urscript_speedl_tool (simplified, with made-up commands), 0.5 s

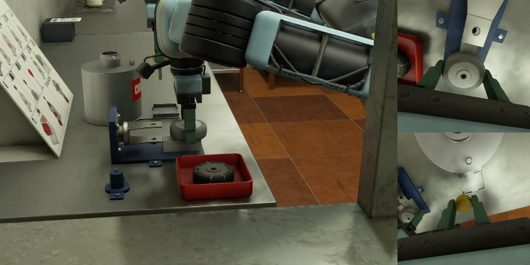R -92 298 1261, -1 100 0, -2 0 100, 31. L -24 403 1053, 1 100 -1, -11 1 99, 74. Camera 451, 0 36 93, 100 1 0

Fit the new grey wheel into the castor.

right: speedl(in_tool([0.000, 0.000, 0.000, 0.00, 0.00, 0.00]), a=5)
right: rq_move(253)
left: speedl(in_tool([0.042, 0.000, 0.001, 0.00, 0.00, 0.00]), a=5)
left: rq_move(106)
